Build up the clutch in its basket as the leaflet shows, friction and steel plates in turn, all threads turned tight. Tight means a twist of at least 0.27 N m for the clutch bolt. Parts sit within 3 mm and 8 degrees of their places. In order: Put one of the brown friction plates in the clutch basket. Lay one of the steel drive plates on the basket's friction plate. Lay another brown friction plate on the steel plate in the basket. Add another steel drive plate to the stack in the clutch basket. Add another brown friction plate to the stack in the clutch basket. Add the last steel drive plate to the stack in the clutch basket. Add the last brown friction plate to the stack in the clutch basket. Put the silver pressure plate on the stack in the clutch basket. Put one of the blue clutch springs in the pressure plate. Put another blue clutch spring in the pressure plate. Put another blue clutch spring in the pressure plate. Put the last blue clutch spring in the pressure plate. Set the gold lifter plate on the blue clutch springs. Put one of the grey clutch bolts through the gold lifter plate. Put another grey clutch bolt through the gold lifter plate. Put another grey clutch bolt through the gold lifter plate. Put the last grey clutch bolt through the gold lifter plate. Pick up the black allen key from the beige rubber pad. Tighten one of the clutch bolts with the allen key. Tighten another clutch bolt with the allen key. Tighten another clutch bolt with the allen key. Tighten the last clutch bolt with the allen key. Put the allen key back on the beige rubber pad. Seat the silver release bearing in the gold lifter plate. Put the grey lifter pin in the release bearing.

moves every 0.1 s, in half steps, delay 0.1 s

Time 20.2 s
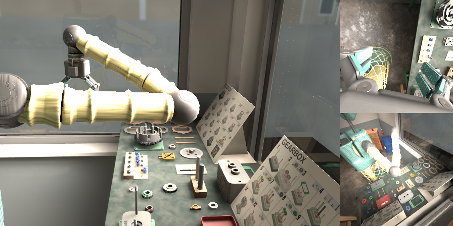C519 R415582535500600500599500484112e504569484

hold
hold
hold
hold
R502504496500500500500
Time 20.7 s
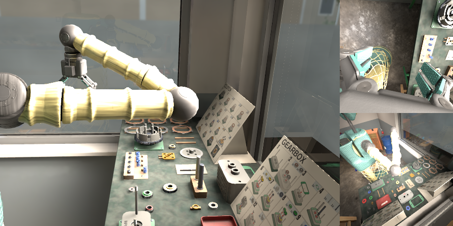C519 R413582534501600500599499484112e504567486

hold
hold
hold
hold
hold
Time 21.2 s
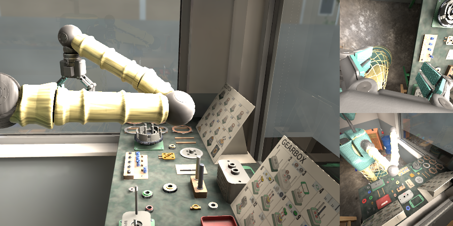C519 R412582533501600500599499484112e504572482

hold
hold
R500502500
hold
R498502497
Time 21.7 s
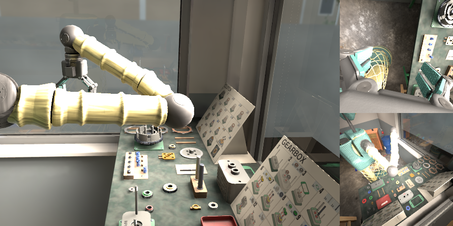C519 R414582533500600500599500484112e505574480

hold
R492498499
hold
hold
hold
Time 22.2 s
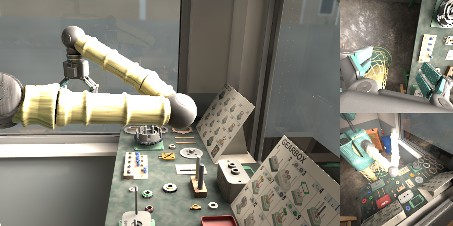C519 R415583533500600500599500484112e504573481

B500500499
B500500498
hold
hold
hold
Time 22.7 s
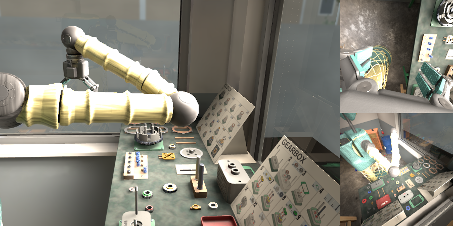C519 R415583532501600500599499483112e504571483

hold
hold
hold
hold
hold
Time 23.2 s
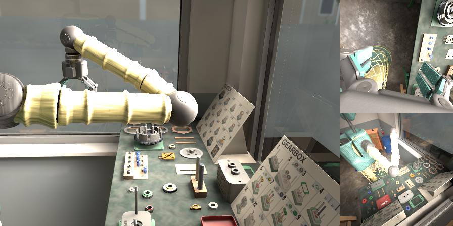C519 R414582532501600500599499483112e505572482

R502504496
R502504496
hold
hold
hold
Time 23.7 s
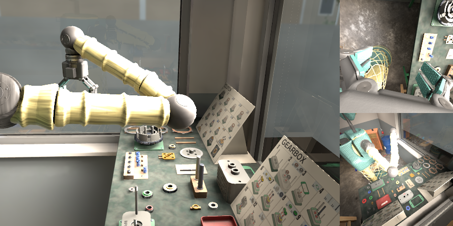C519 R414583531501600500599499483112e505574480

hold
hold
hold
hold
hold
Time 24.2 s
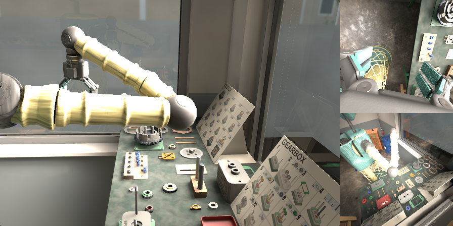C519 R415583532501600500599499483112e505574480

R495502496
hold
R493498498
hold
hold
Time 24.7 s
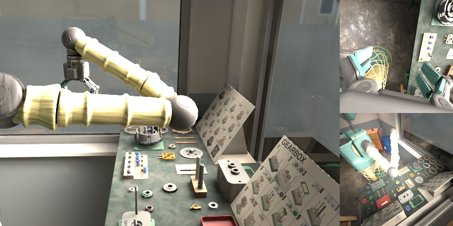C519 R416584531501600500599499483112e505574480

hold
B495500502
B483500505
B470500510
B458500515
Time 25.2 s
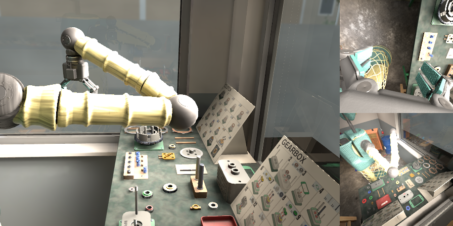C519 R415584529501600499599499484112e506573478

B449499518
B444499519
B443499518
B446499517
B453499514
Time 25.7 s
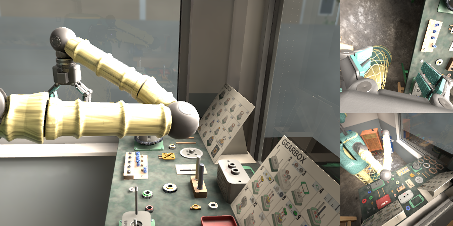C519 R414582506502600500600498491112e511577460

B464500510
B478500506
B491500502
B498500490
B500500475
